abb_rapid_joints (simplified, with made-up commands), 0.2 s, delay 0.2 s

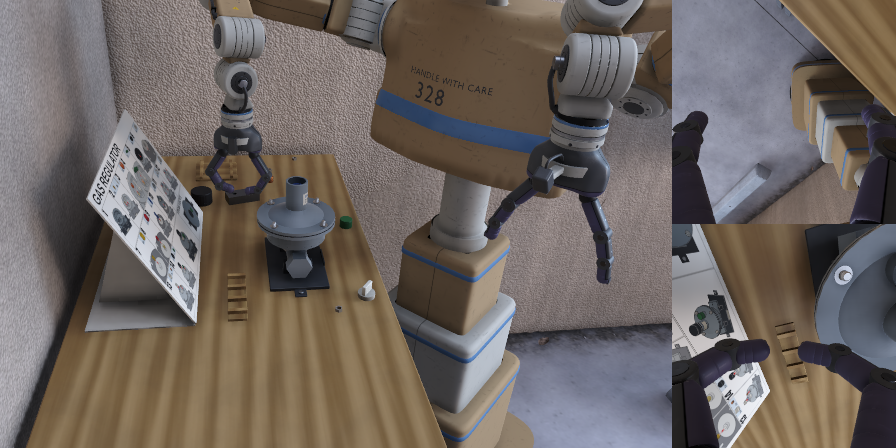R joints 111 48 -119 116 -71 6 34, 349 -326 161, 0 1 -100, -51 86 1, 21, tips 0 -19 130, 0 18 131. L joints 137 31 -127 99 -75 36 -120, 398 293 321, 0 0 -100, 0 -100 0, 126, tips 0 75 146, 0 -74 147. Torso joints 550. Base. Camera 1083 472 714, -69 -52 -49, -62 78 5
T_ROB_R: MoveAbsJ [111.5,48.4,-119.2,116.0,-71.4,6.5,34.2], v10, fine, tool0;
T_ROB_R: g_MoveTo 20.9;
T_ROB_R: Set_thumb [0.0,-19.1,130.3];
T_ROB_R: Set_index [0.0,18.3,130.8];
T_ROB_L: MoveAbsJ [136.9,31.2,-126.8,99.2,-74.8,36.2,-119.9], v10, fine, tool0;
T_ROB_L: g_MoveTo 126.1;
T_ROB_L: Set_thumb [0.0,74.6,146.0];
T_ROB_L: Set_index [0.0,-74.0,146.6];
Set_torso [549.8];
Set_base [0.0,0.0,0.0];

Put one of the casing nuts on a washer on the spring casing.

T_ROB_R: MoveAbsJ [118.7,63.1,-124.1,111.7,-76.8,8.2,21.6], v300, fine, tool0;
T_ROB_R: g_MoveTo 21.2;
T_ROB_R: Set_thumb [0.0,-18.5,129.5];
T_ROB_R: Set_index [0.0,18.6,130.9];
T_ROB_L: MoveAbsJ [136.8,31.1,-126.8,99.1,-74.7,36.1,-120.0], v10, fine, tool0;
Set_base [-0.1,-0.1,0.0];
